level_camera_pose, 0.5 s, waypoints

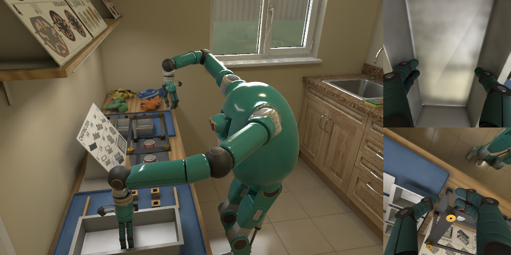R -130 572 1485, 0 100 -1, 65 0 -76, 31, tips 0 -24 145, 12 24 146, -12 23 146. L -220 725 678, 1 100 0, -16 0 99, 109, tips 0 64 146, 12 -63 147, -12 -63 147. Base. Camera 775, -1 43 90, 100 1 0
R468643621500600499565500424031t500500500i500500500m500500500 L445681419501600500484500599109t500500500i500500500m500500500 B500500500

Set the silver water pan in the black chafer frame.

Rt500499500 L445682419501600500484501599126t500516495i500479493m500481494
